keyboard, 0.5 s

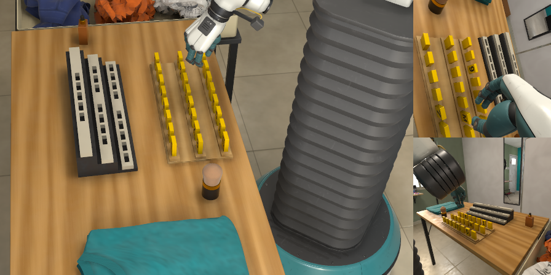R 61 1148 1437, -2 93 36, -69 25 -68, 21, tips 15 28 124, 24 65 125, 6 65 125, -10 40 66, -21 39 59. Base. Camera 1322, 4 71 70, 100 -6 0

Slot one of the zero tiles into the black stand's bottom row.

> d14 f58 w96 k6 e29 j11
